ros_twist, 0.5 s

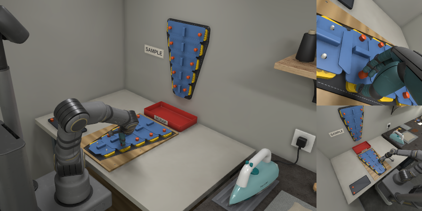R 354 49 46, 2 3 -100, 52 85 3, 25, tips 13 21 104, 18 58 106, 3 58 106. Base. Camera -379 -830 809, 66 60 -44, 69 -73 4

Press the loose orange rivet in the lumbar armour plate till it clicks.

twist: {linear: {x: 0.000, y: 0.000, z: -0.001}, angular: {x: 0.00, y: 0.00, z: 0.00}}
gripper: {position: 0.032}
thumb: {thumb_x: 0.000, thumb_y: 0.000, thumb_z: 0.000}
index: {index_x: -0.001, index_y: 0.003, index_z: -0.003}
middle: {middle_x: 0.000, middle_y: 0.002, middle_z: -0.001}
cmd_vel: {linear: {x: 0.000, y: 0.000}, angular: {z: 0.000}}
